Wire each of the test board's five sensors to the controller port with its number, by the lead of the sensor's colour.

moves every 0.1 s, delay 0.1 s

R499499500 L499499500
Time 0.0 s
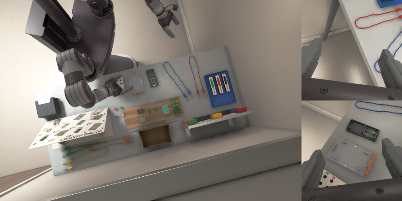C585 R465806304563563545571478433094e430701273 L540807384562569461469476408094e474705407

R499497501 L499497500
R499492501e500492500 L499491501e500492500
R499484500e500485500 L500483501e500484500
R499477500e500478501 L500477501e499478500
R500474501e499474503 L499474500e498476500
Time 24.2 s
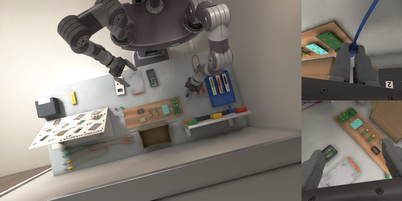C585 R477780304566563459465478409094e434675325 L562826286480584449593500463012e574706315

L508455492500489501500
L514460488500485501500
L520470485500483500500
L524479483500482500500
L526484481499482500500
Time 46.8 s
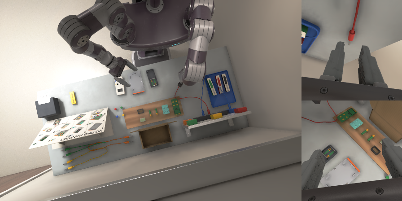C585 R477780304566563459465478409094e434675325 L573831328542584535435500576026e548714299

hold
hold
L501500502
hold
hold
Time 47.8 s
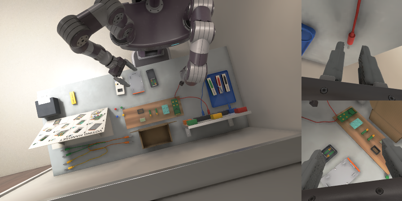C585 R476780304566563459465478409094e434675325 L577839332542584536435500576026e551721299

L512522510
L506515507
L503507503
L501502502
hold
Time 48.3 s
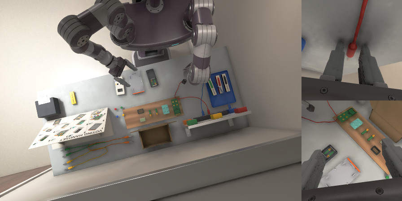C585 R477780304566563459465478409094e434675325 L582848335542584535435500576026e558732301

L500499500500500501474
hold
L500500501500500500500
hold
hold
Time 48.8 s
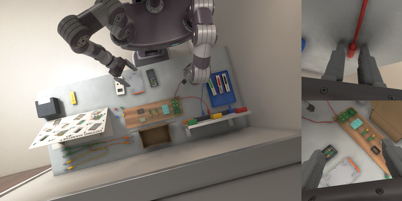C585 R477780304566563459465478409094e434675325 L582848335541584536435500576012e558732301

hold
L501499501
hold
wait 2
L519489498500511500500
L537478495500522500500
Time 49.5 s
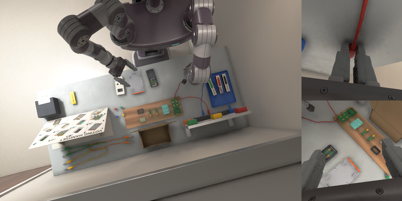C585 R477780304566563459465478409094e434675325 L583847335542584535436500577012e560730301

L542472492500528500500
L539470488500531499500
L533469483500534498500
L527469481500534498500
L524469480500534499500
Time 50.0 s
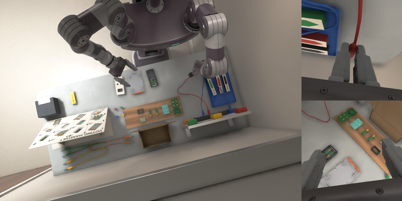C585 R477780304566563459465478409094e434675325 L602832328554584508486500599012e576715309

L524470479500534499500
L524471479500534499500
L523471479499534499500
L521473477499534500500
L519475473500534500500
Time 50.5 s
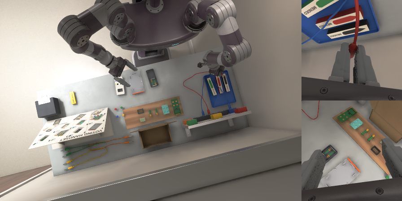C585 R477780304566563459465478409094e434675325 L614817317549584474547500588012e595699322

L516478469500534500500
L514481466499534500500
L514482463499534500500
L514482463500533500500
L513485464500526500500
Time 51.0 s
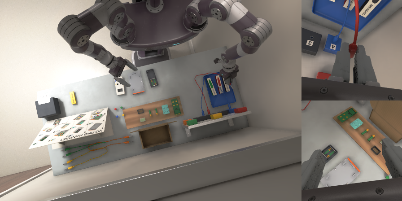C585 R477780304566563459465478409094e434675325 L622806298525583450590500544012e605689332

L511489466500517500500
L506494478500508500500
hold
hold
L499498501
